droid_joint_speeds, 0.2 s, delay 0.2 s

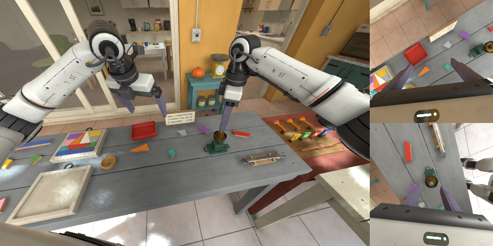R joints 90 9 -74 62 -98 105 149, 554 -52 176, 0 0 -100, -99 12 0, 60. L joints 75 48 -51 111 -108 109 53, 502 249 218, 34 0 -94, 2 -100 0, 128. Torso joints 391. Base. Head 13 42. Camera 152 19 507, 73 17 -67, 23 -97 0

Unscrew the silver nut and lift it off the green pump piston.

[-0.13, -0.01, -0.06, 0.02, -0.07, -0.12, 0.02, 0.77, 0.00, 0.00, 0.00, 0.00, 0.00, 0.00, 0.00, 0.00, 0.000, 0.000, 0.000, 0.00, 0.00, 0.00]
